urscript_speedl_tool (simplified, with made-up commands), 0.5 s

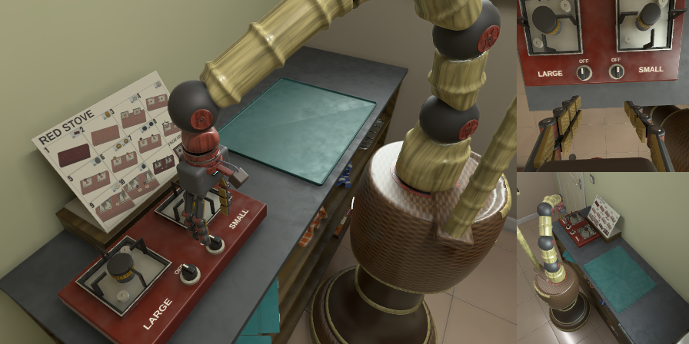R -105 565 471, 0 100 0, 53 0 85, 74. Base. Camera 816, -1 67 74, 100 2 0

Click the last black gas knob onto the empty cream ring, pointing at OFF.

speedl(in_tool([-0.005, -0.006, 0.004, -0.01, 0.01, 0.00]), a=5)
rq_move(81)
set_base([0.000, 0.000, 0.000])
